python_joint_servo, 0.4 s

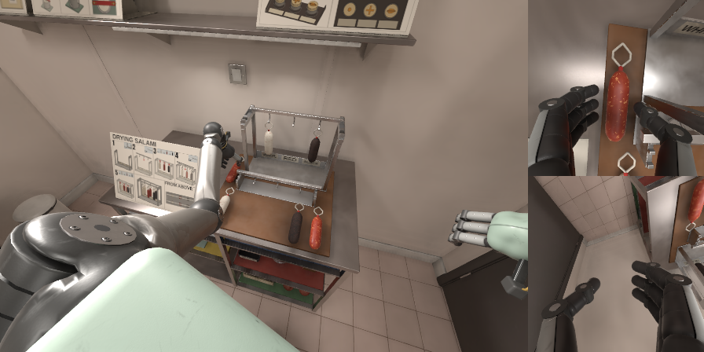R joints 129 51 -116 131 -72 -8 78, 526 -233 1197, 49 -1 -87, 1 100 -1, 45, tips 0 -32 145, 23 31 146, 0 31 147, -23 31 146. L joints 35 14 37 65 -5 -85 74, 641 564 931, 32 2 -95, 30 -95 8, 51, tips 0 35 145, 23 -33 146, 0 -33 147, -23 -33 146. Torso joints 860. Base. Camera 123 44 1588, 58 37 -72, 54 -84 0
right.servo_j([2.253, 0.891, -2.032, 2.288, -1.259, -0.138, 1.356])
right.gripper.move(0.045)
right.move_thumb(0.000, -0.032, 0.145)
right.move_index(0.023, 0.031, 0.146)
right.move_middle(0.000, 0.031, 0.147)
right.move_ring(-0.023, 0.031, 0.146)
left.servo_j([0.610, 0.249, 0.646, 1.129, -0.090, -1.490, 1.285])
left.gripper.move(0.051)
left.move_thumb(0.000, 0.035, 0.145)
left.move_index(0.023, -0.033, 0.146)
left.move_middle(0.000, -0.033, 0.147)
left.move_ring(-0.023, -0.033, 0.146)
torso.move(0.860)
base.move(0.000, 0.000, 0.000)

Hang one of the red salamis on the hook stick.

right.servo_j([2.254, 0.892, -2.032, 2.290, -1.260, -0.138, 1.357])
right.gripper.move(0.046)
right.move_thumb(0.000, -0.032, 0.144)
right.move_middle(0.000, 0.031, 0.146)
left.servo_j([0.730, 0.317, 0.673, 0.836, -0.098, -1.451, 1.248])
left.move_index(0.023, -0.033, 0.147)
left.move_middle(0.000, -0.034, 0.147)
